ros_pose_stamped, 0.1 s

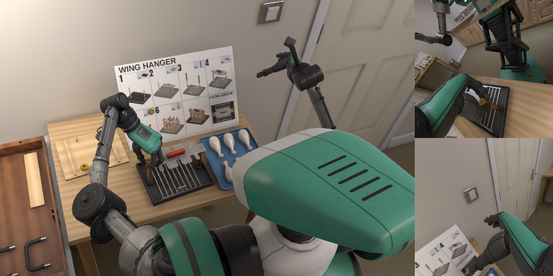R 595 -271 340, 66 40 -64, 51 -86 0, 96, tips 15 -12 123, 21 106 124, 4 106 125, -13 107 122, -28 104 102. L 499 158 130, 0 -1 -100, 70 72 0, 10, tips 15 -34 124, 23 -54 123, 7 -63 125, -10 -43 55, -22 -42 51. Base. Camera -262 341 1166, 58 -29 -76, -36 -93 8
right_pose: {position: {x: 0.5954, y: -0.2706, z: 0.3401}, orientation: {x: -0.873, y: -0.241, z: -0.408, w: 0.114}}
right_gripper: {position: 0.0960}
right_thumb: {thumb_x: 0.0150, thumb_y: -0.0120, thumb_z: 0.1231}
right_index: {index_x: 0.0211, index_y: 0.1057, index_z: 0.1242}
right_middle: {middle_x: 0.0040, middle_y: 0.1064, middle_z: 0.1253}
right_ring: {ring_x: -0.0125, ring_y: 0.1067, ring_z: 0.1216}
right_little: {little_x: -0.0281, little_y: 0.1044, little_z: 0.1022}
left_pose: {position: {x: 0.4993, y: 0.1583, z: 0.1299}, orientation: {x: 0.376, y: 0.927, z: -0.003, w: 0.003}}
left_gripper: {position: 0.0098}
left_thumb: {thumb_x: 0.0153, thumb_y: -0.0340, thumb_z: 0.1236}
left_index: {index_x: 0.0228, index_y: -0.0542, index_z: 0.1229}
left_middle: {middle_x: 0.0065, middle_y: -0.0634, middle_z: 0.1251}
left_ring: {ring_x: -0.0098, ring_y: -0.0427, ring_z: 0.0555}
left_little: {little_x: -0.0217, little_y: -0.0419, little_z: 0.0508}
base: {forward: 0.0000, left: 0.0000, turn_left: 0.000}

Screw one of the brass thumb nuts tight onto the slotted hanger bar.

right_pose: {position: {x: 0.5952, y: -0.2721, z: 0.3399}, orientation: {x: -0.873, y: -0.241, z: -0.408, w: 0.114}}
right_index: {index_x: 0.0211, index_y: 0.1056, index_z: 0.1242}
right_ring: {ring_x: -0.0126, ring_y: 0.1067, ring_z: 0.1216}
left_pose: {position: {x: 0.4995, y: 0.1537, z: 0.1308}, orientation: {x: 0.380, y: 0.925, z: -0.002, w: 0.004}}
left_gripper: {position: 0.0003}
left_thumb: {thumb_x: 0.0063, thumb_y: -0.0586, thumb_z: 0.1117}
left_index: {index_x: 0.0226, index_y: -0.0531, index_z: 0.1225}
left_middle: {middle_x: 0.0057, middle_y: -0.0488, middle_z: 0.1185}
left_ring: {ring_x: -0.0100, ring_y: -0.0426, ring_z: 0.0556}
left_little: {little_x: -0.0210, little_y: -0.0411, little_z: 0.0516}
base: {forward: 0.0000, left: -0.0002, turn_left: 0.000}
